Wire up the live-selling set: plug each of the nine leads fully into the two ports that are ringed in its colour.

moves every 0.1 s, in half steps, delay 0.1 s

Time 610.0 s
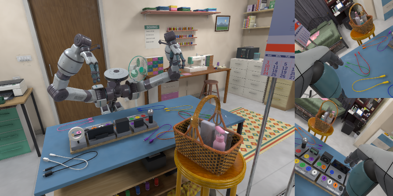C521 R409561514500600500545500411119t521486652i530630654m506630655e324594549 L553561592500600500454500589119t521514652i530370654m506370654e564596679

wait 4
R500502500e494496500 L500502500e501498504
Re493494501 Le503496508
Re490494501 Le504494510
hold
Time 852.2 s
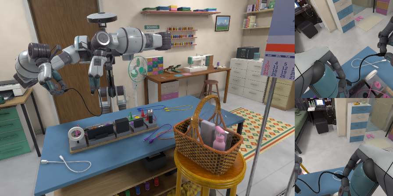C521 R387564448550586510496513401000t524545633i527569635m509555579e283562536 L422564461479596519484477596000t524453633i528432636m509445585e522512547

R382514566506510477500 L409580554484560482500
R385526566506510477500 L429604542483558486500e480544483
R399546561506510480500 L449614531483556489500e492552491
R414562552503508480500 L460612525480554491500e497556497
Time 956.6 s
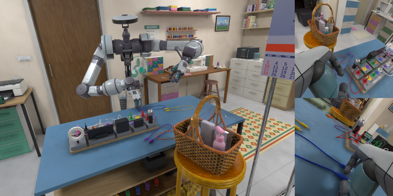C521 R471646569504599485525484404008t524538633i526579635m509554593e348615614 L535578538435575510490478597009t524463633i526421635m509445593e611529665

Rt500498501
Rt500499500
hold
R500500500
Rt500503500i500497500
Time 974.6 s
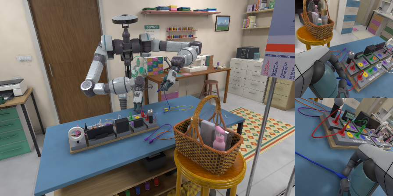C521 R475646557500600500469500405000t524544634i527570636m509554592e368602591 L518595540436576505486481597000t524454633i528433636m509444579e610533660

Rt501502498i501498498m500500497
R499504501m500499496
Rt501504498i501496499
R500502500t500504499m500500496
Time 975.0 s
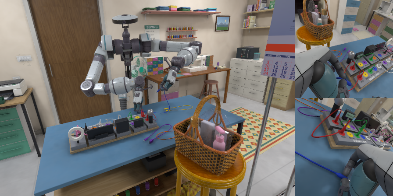C521 R474646557500600500469500405000t525544633i528570635m509553589e368602591 L518595540436576505486481597000t524454633i528433636m509444579e610533660

Rm500500496
Ri500497499m500500496
Rm500500496
hold
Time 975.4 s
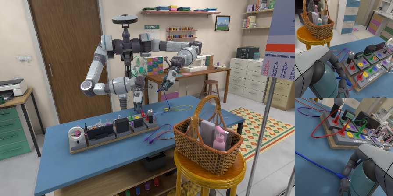C521 R474646557500600500469500405000t524545633i527569635m509553584e368602591 L518595540436576505486481597000t524454633i528433636m509444579e610533660

hold
Rm500501498
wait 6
R500488500m500500501 L489486494499502496500
R497472497m500500502 L476470487499502490500
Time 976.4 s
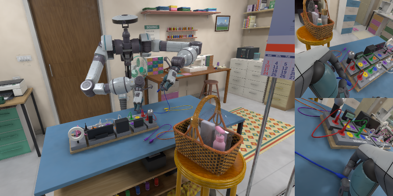C521 R474646557500600500469500405000t524545633i527570636m509555581e368602591 L517594540436577505486481597000t524454633i528433636m509444579e609533659

R484450487 L456446476499504484500
R466440474501500499500t501505498i501495498e469470486 L439434467499506479500
R444436457500500486500e428466496 L415434455499508473500
R427440446500500472500t501506498i501494497m500501499e390466514 L398446446497508469500e439456380
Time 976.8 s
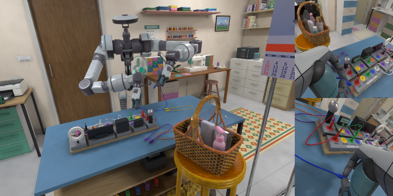C521 R471636554501600500469500405000t524545633i527569636m509555583e365599589 L509584535445583506487484598000t524454633i528433636m509444579e606530651

R417448442500498463500t501506497i501493496m500501498e367470534 L384468440496508467500e424458370
R415446440499498462500e366464544 L380478439496508467500e410460370
R417448439499498462500m500500497e370462551 L380492439494508469500e398466373
R418450440500500460500e374460558 L384504438494506469500e389472380
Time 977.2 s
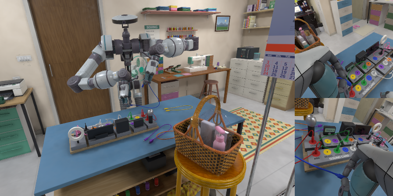C521 R455625542524597500471507404000t524545633i527569636m509556581e342592594 L487578523465593508490488599000t524454633i528433636m509444579e592521626

R417450439499500459500e382456561 L388528442494506469500e384482389
R417450439499498459500 L395548446493508470500e381494401
R417452439499498459500 L411580456492508469500e393512418
R418452438499498459500 L429600466492508469500e401526432
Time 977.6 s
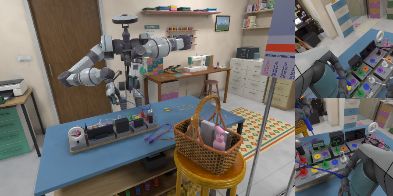C521 R440615530549587500475514404000t524545633i527569636m509555579e319583605 L466585511486599505493494600000t524454633i528433636m509444579e569517603

R420452439500498460500 L448618476492508469500e411538445
R421450440500500460500 L460620480492508475500e422542456
R428456445500500463500 L473614487494506483500e443550472
R438468455500500469500 L484598493e465552484
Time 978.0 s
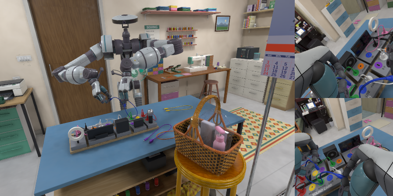C521 R425604518570572501481520404000t524545633i527569636m509555579e303573615 L457607506505600501498499600000t524454633i528433636m509444579e551523591

R456474465500500477500 L494570497e483540494
R473484479500500486500 L500548500
R487494490500500492500 L501524501
hold
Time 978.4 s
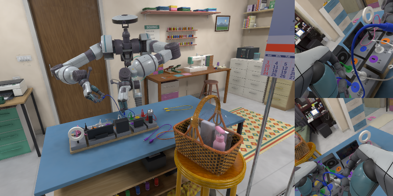C521 R417599512579561502485523404000t524545633i527569636m509555579e298568620 L455620505507600500499500600000t524454633i528433636m509444579e545531589

hold
hold
L501510499496500501500
L503518497492500503500
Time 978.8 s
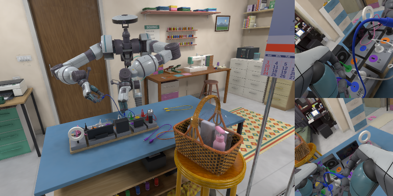C521 R417599512580560501485523404000t524545633i527569636m509555579e297568620 L455620505507600500499500600000t524454633i528433636m509444579e546532589

L504524499492500503500
L503516500
L500510500
hold
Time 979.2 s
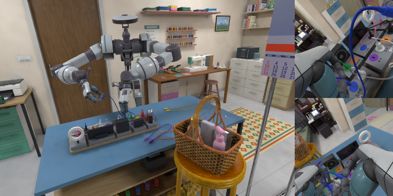C521 R417599512580560501485523404000t524545633i527569636m509555579e297568620 L456624505506600495499505600000t524454633i528433636m509444579e547536590

R500500500
hold
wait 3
L500498500
hold
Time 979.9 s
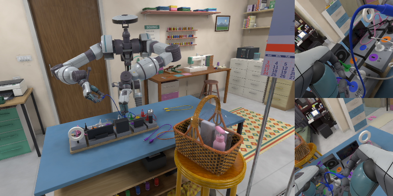C521 R417599512580560501485523404000t524545633i527569636m509555579e297568620 L456624504506600495499505600000t524454633i528433636m509444579e547536590

L501498501
hold
hold
Rt501505498i502492495
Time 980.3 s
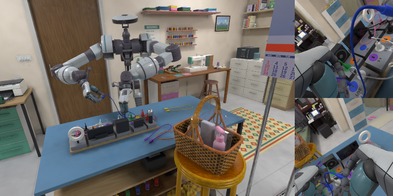C521 R417599512580560501485523404000t524545633i527569636m509555579e297568620 L456624505506600495499505600000t524454633i528433636m509444579e547536590

L499502499
L497506500
L497508500
L500510500
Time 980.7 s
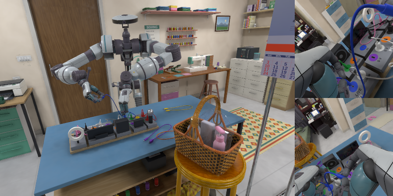C521 R417599512580560501485523404000t524545633i528569636m509555579e297568620 L456625505506600495499505600000t524454633i528433636m509444579e547536590

L501510499e496498499
L501510499
L500506497
hold
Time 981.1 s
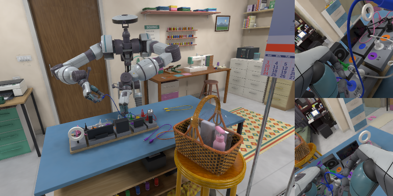C521 R417599512580560501485523404000t524545633i528569636m509555579e297568620 L456627504506600495499505600000t524454633i528433636m509444579e546537590

hold
hold
hold
hold
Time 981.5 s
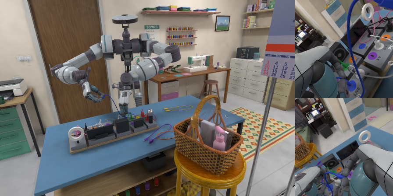C521 R417599512580560501485523404000t524545633i528569636m509555579e297568620 L456627504506600495499505600000t524454633i528433636m509444579e546537590

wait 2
L500506500
L500512500
L500518500
L500522500
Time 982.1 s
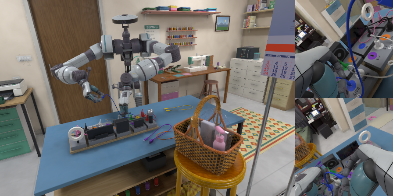C521 R417599512580560501485523404000t524545633i528569636m509555579e297568620 L456628504506600495499505600000t524454633i528433636m509444579e546538590

L500522500
L500526503
L500528503
L500530500
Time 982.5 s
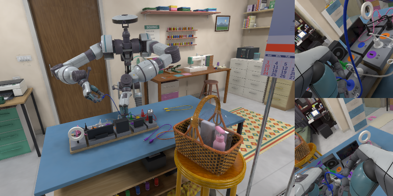C521 R417599512580560501485523404000t524545633i528569636m509555579e297568620 L456630504505600495498505600000t524455633i529433635m509444579e546539590

L500526500
hold
L501518501
L501512501
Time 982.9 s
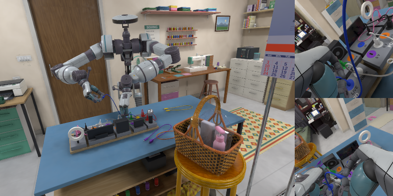C521 R417599512580560501485523404000t524545633i528569636m509555579e297568620 L456630504505600495498505600000t524455632i529433634m509444579e546540590

L501506501
L499502501e497492497
L499502501
L499502501
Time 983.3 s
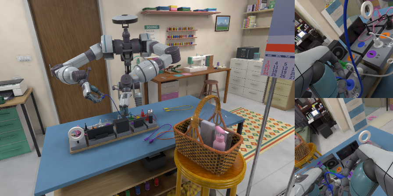C521 R417599512580560501485523404000t524545633i528569636m509555579e297568620 L456630504505600495498505600000t524455633i529433635m509444579e546539590

hold
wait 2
L500500500
L500496500
hold
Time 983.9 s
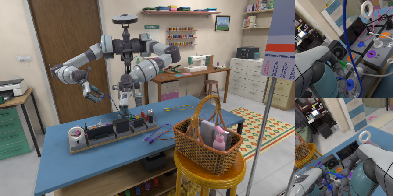C521 R417599512580560501485523404000t524545633i528569636m509555579e297568620 L456630504506600495499505600000t524454633i529433635m509444579e546538590

hold
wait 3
Lt501495497i500504497m500501501
Lt501500499i500497499m500501506
Lt500506500i498490500m500500507
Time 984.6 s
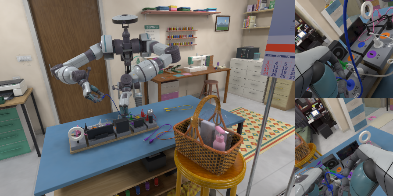C521 R417599511580560501485523404000t524545633i528569636m509555579e297568620 L456630504506600495499505600000t524454633i528433635m509445580e546538590

Lt500508501i498488500m500502510
Lt500508500m500501509
Lt500504500
hold
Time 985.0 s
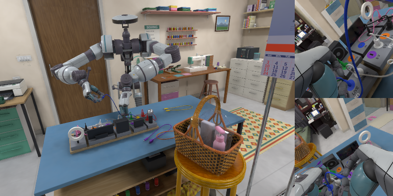C521 R417599512580560501485523404000t524545633i528569636m509555579e297568620 L456629504506600495499505600007t524461634i526422635m509446590e546538590

hold
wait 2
L500490500
L500470500
L496440501e504464499
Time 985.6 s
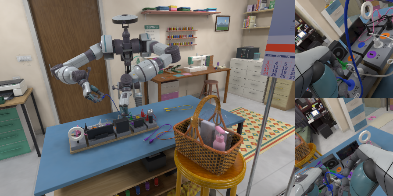C521 R417599512580560501485523404000t524545633i528569636m509555579e297568620 L456629504506600495499505600009t524463633i526421635m509446593e546538590

L486414503e501450496
L475404506506500514500e514456503
L463410508514504537500e535480516
L460416506520506557500e551504526
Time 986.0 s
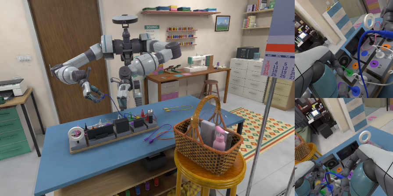C521 R417599512580560502485523404000t524545633i528569636m509555579e297568620 L452614505502600496499504600009t524463633i526421635m509446593e547530590

L458422506522506565500e551520528
L455430506524506569500e542536526
L448432507524506569500
L441444508520504557500
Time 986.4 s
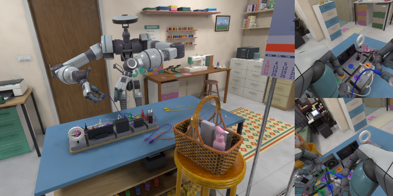C521 R417599512580560501485523404000t524545633i528569636m509555579e297568620 L442597507463592511504490599009t524463633i526421635m509446593e556532595

L435464514513502538500
L441488514506502520500
L458510511
L477518506e489506494
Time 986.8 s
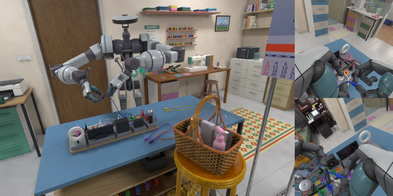C521 R417599512580560501485523404000t524545633i528569636m509555579e297568620 L429588510439577520510483598009t524463633i526421635m509446593e556540595

L493512501501500501500
hold
hold
hold
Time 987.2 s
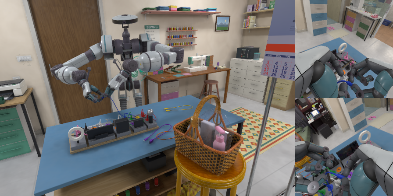C521 R417599511580560501485523404000t524545633i528569636m509555579e297568620 L426590510438576520511482598009t524463633i526421635m509446593e554541594

L494506503499500499500
L489512506
L484518507499500499500
L484518504
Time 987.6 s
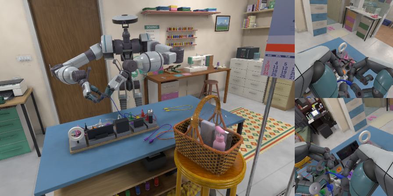C521 R417599512580560501485523404000t524545633i528569636m509555579e297568620 L425592511439576520511483598009t524463633i526421635m509446593e554541594

L487514504
L490510501
hold
Lm499499500
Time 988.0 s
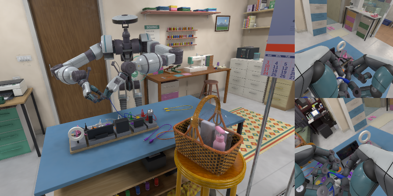C521 R417599512580560501485523404000t524545633i528569636m509555579e297568620 L422595512439577520510483598009t524463633i526421635m509446593e552543593

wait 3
Lt500496500i500503500
Lt500495500i500505500
hold
Lt501497500i501505500
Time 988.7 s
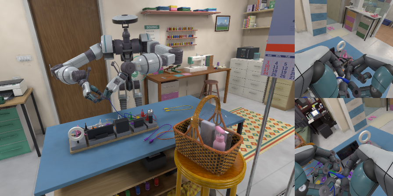C521 R417599512580560501485523404000t524545633i528569636m509555579e297568620 L422595512439577520510483598006t524460633i526423635m508445593e552543593

Li501505500
Lt500498500i500505500
Lt500497500i501505500
Lt500496500i501505500
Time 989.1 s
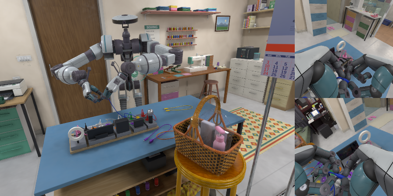C521 R417599512580560501485523404000t524545633i528569636m509555579e297568620 L422595512439577520510483598000t524457633i527429636m508445593e552543593

Lt500496500i500500499
Lt500496500
Lt500496499
Lt500496500
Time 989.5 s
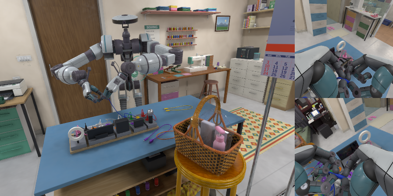C521 R417599512580560501485523404000t524545633i528569636m509555579e297568620 L422595512439577520510483598000t524453634i527430635m508445593e552543593

Lt500500499
Lt501498498i501504498m501501499
Lt501498498m501501496
Lt501496498i501505498
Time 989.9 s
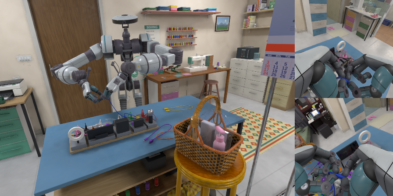C521 R417599512580560501485523404000t524545633i528569636m509555579e297568620 L422595512439577520510483598000t524452633i527429635m508445592e552543593

Lm500500496
Lt500495498m500500496
Li501505498m500500496
Lm500500496
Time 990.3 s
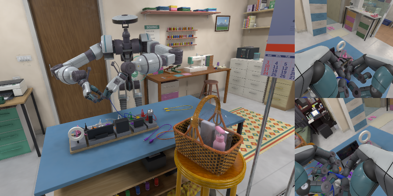C521 R417599512580560501485523404000t524545633i528569636m509555579e297568620 L422595512439577520510483598000t525452633i528430635m509446587e552543593

Lt501495497i501506497m500500496
Rt501504499i500494496 Lm500500496
Rt500501500i500498499 Lm500500496
Rt500499500i501500500 Lm500499497
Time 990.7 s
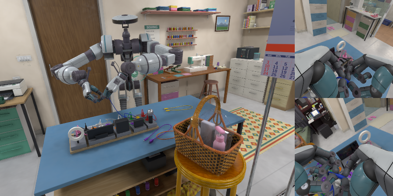C521 R417599512580560501485523404000t524545633i528569636m509555579e297568620 L422595512439577520510483598000t525452633i528430635m509446582e552543593

Ri501501500
Ri500501500 Lm500499499
Rt500499500i499502500 Lm500499499
Rt500497500i499504500
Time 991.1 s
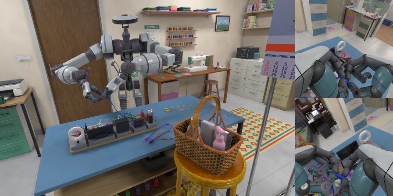C521 R417599512580560501485523404000t524543633i528570636m509555579e297568620 L422595512439577520510483598000t525452633i528430635m509445579e552543593

Rt500492500i499508500m500499504
Rt500491500i499507500m500499508
Rt500495500m500498509
Rt500501500m500500508
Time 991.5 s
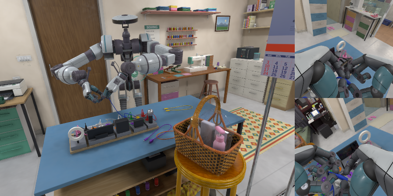C521 R417599512580560501485523404010t524536633i527578636m509554585e297568620 L422595512439577520510483598000t525452633i528431635m509444578e552543593

Rm500500506
Rt500502500
hold
R497500500 L500502500500500497500
